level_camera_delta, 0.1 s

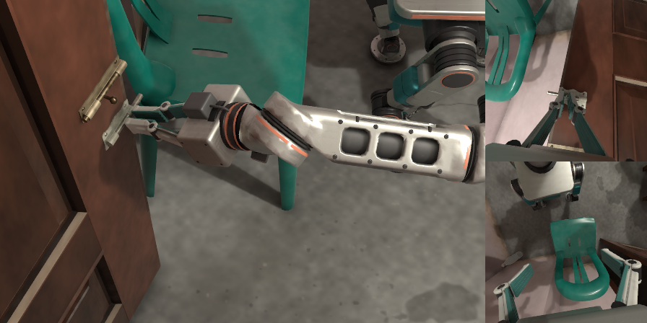R 67 754 1030, 0 100 0, -1 0 -100, 144. L -127 966 578, -77 53 36, -42 0 -91, 9. Camera 1686, 2 88 47, 100 -2 0

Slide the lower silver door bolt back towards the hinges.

R500500500 L493500487500500500491
